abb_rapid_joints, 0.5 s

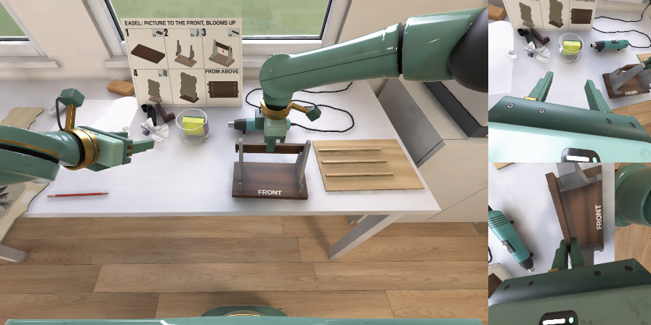R joints 107 11 -124 78 127 -72 -9, 533 -72 129, 0 0 -100, -100 3 0, 8. L joints 81 75 -92 135 45 -55 -103, 483 249 207, 72 -26 -65, -34 -94 -1, 62. Torso joints 317. Base. Head 0 54. Camera 147 0 583, 59 0 -81, 0 -100 0
T_ROB_R: MoveAbsJ [107.0,11.0,-124.1,77.8,127.4,-72.1,-8.6], vmax, fine, tool0;
T_ROB_R: g_MoveTo 7.8;
T_ROB_L: MoveAbsJ [80.5,75.0,-92.3,134.6,44.6,-55.4,-103.3], vmax, fine, tool0;
T_ROB_L: g_MoveTo 61.6;
Set_torso [316.7];
Set_base [0.0,0.0,0.0];
Set_head [-0.1,54.1];

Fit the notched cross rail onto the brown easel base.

T_ROB_R: MoveAbsJ [106.9,12.3,-124.5,80.0,125.9,-70.5,-7.6], vmax, fine, tool0;
T_ROB_R: g_MoveTo 0.5;
Set_base [0.0,0.1,0.0];
Set_head [-0.2,54.0];
